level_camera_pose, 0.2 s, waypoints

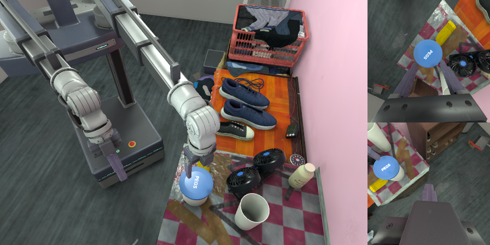R -183 605 267, 26 87 -41, -85 0 -53, 0. L 41 636 302, 0 100 0, 85 0 53, 60. Camera 912, -1 80 61, 100 1 0
R454651317526587459415500447000 L510659326500600500585500553060

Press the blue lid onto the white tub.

R464654316523592468417501445000 L514659328500600497583502555020
